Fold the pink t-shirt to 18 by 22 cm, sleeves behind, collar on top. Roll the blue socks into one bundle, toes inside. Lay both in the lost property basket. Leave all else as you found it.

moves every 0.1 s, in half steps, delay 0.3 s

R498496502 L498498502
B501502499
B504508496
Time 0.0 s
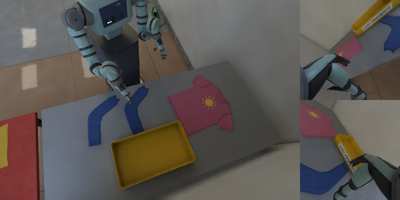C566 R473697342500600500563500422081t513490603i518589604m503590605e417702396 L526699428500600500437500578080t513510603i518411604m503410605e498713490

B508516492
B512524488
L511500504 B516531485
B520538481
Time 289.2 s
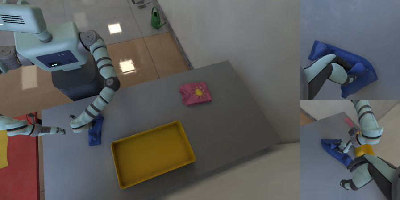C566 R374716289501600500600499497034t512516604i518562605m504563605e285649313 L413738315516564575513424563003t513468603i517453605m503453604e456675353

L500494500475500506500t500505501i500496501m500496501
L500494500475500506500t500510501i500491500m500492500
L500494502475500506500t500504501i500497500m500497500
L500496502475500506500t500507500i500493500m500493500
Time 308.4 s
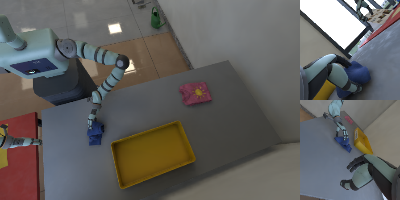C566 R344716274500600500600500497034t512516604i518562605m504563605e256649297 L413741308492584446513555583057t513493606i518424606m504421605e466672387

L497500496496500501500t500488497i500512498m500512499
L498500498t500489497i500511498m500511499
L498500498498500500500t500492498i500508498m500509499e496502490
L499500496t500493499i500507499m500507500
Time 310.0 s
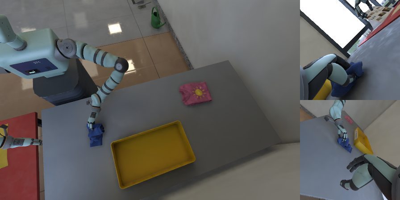C566 R345716274500600500600500497034t512516604i518562605m504563605e256649297 L412743303492586449513552585005t514467602i517450605m504448604e465673383

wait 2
Lt500490496i499510497m500504499
Lt500489496
L499498506
L494496529502498500500i500511496m500505498
L490496552504496499500
L489496560504496499500e505494521
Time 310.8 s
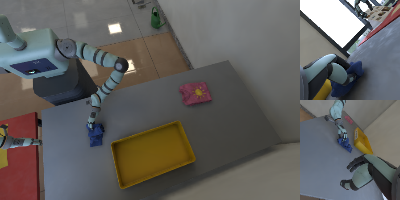C566 R345716274500600500600500497034t512516604i518562605m504563605e256649297 L412743304492586449513551585004t514467603i517450605m503450605e465672383

L486496557504498499500
L489496548504498499500
L492496540506496499500t501488495
L494494527
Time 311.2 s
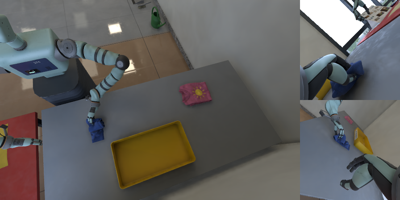C566 R345715274501600500600499497034t512516604i518562605m504563605e256649297 L410743316494587452511549587004t514467603i517450605m503451605e466671388

L495494517506496499500
L497490507516496500500
L498486498526494498500
L497480492530494497500
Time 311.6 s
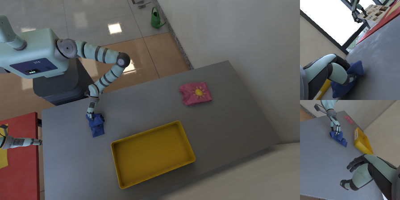C566 R345716274500600500600500497034t512516604i518562605m504563605e256649297 L409742322496589455509545589003t514467603i518450605m503451605e467671391

L498478488532494497500e492454463
L500476488532494499500e488446459
L500474486530492499500e486452462
L500474486530492497500e484454462
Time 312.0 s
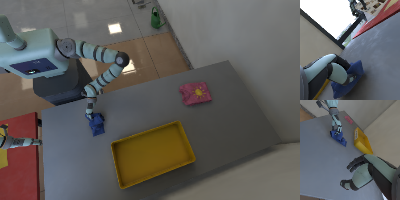C566 R345716274500600500600500497034t512516604i518562605m504563605e256649297 L409740321498596472506528596003t514467603i518450605m503451605e466666388

L500478484532494499500
L501478482533492501500
L501480478535490501500
L502480473535490501500
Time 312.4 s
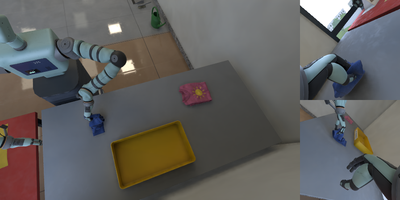C566 R345716274500600500600500497034t512516604i518562605m504563605e256649297 L409735318500600495501505600003t514467603i518450605m503451604e464655380

L503482469535488501500
L505486467533488501500
L505490467533488503500
L505494469531488503500
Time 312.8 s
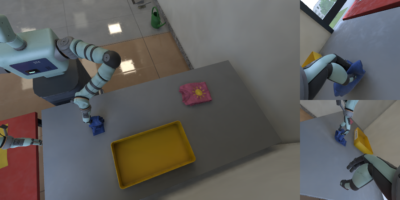C566 R345716274500600500600500497034t512516604i518562605m504563605e256649297 L410731313498597523492477597004t514467603i518451605m503451604e456643368

L505498469531488503500
L505502469529488506500
L506504471527490506500
L502502484515494504500
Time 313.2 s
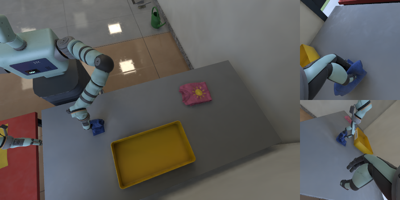C566 R344716274500600500600500497034t512516604i518562605m504563605e256649297 L411730306493589546485454587004t514467603i518451605m503451604e449642358

hold
hold
L501496504
hold
